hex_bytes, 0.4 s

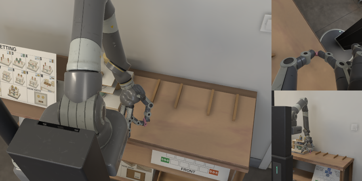R -50 1182 797, 32 85 -41, -79 0 -61, 6, tips 0 -17 175, 30 106 171, 0 12 177, -30 106 170. Camera 1302, -6 77 63, 100 7 0

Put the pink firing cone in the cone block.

6B17FF3958AB7F86D5FFF80080080080079383680080680C8007A582B
